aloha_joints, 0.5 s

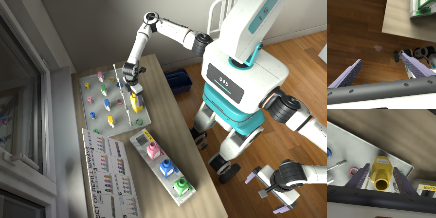R joints 103 76 -119 111 -93 74 34, 392 -390 97, 0 0 -100, -1 100 0, 76. L joints 110 94 -91 126 -80 106 -147, 300 410 253, 0 0 -100, 0 -100 0, 128. Torso joints 344. Base. Camera 717 356 1168, -32 -46 -83, -80 60 -2
[1.915, 1.640, -1.594, 2.199, -1.397, 1.843, -2.559, 1.00, 1.796, 1.318, -2.071, 1.929, -1.616, 1.287, 0.591, 0.59, 0.344, 0.000, 0.000, 0.000]

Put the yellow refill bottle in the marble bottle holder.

[1.916, 1.640, -1.594, 2.199, -1.397, 1.843, -2.559, 1.00, 1.795, 1.318, -2.070, 1.929, -1.617, 1.287, 0.585, 0.28, 0.344, 0.000, 0.000, 0.000]
